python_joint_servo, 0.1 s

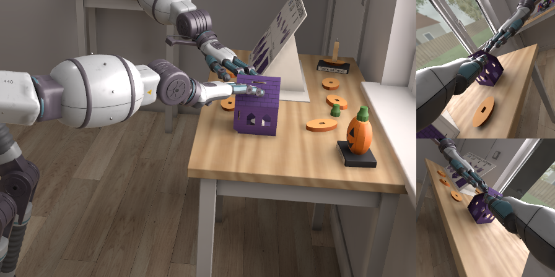R joints 40 41 -50 99 52 -27 -7, 680 -84 48, 27 27 -92, 65 65 38, 35, tips 72 128 92, 38 177 119, 6 189 126. L joints 55 51 -72 97 54 -14 5, 684 132 47, 27 -27 -92, -66 65 -38, 35, tips 72 -128 91, 38 -177 119, 6 -189 125. Torso joints 539. Base. Camera 731 -1394 635, -6 90 -43, 100 9 5
right.servo_j([0.690, 0.723, -0.869, 1.722, 0.900, -0.467, -0.116])
right.gripper.move(0.035)
right.move_thumb(0.072, 0.128, 0.092)
right.move_index(0.038, 0.177, 0.119)
right.move_middle(0.006, 0.189, 0.126)
left.servo_j([0.964, 0.893, -1.265, 1.696, 0.944, -0.238, 0.080])
left.gripper.move(0.035)
left.move_thumb(0.072, -0.128, 0.091)
left.move_index(0.038, -0.177, 0.119)
left.move_middle(0.006, -0.189, 0.125)
torso.move(0.539)
base.move(0.000, 0.000, 0.000)

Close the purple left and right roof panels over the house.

right.servo_j([0.693, 0.723, -0.870, 1.722, 0.899, -0.472, -0.116])
right.move_thumb(0.073, 0.128, 0.092)
right.move_index(0.039, 0.177, 0.119)
left.servo_j([0.967, 0.895, -1.268, 1.697, 0.946, -0.241, 0.077])
left.gripper.move(0.034)
left.move_index(0.038, -0.175, 0.121)
